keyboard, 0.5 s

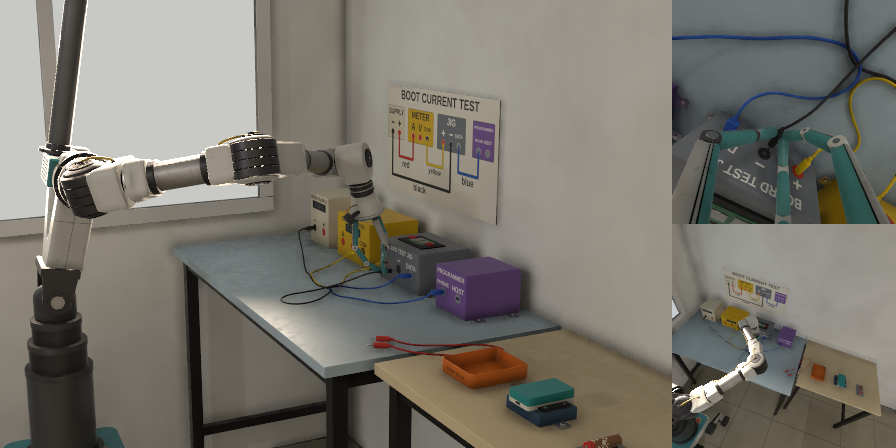R 110 645 2315, 23 97 11, -45 0 89, 4, tips 0 -17 198, 3 1 199, -4 1 200. Base. Camera 695, 0 22 97, 100 0 0

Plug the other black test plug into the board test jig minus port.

> d4 r1 s1 z14
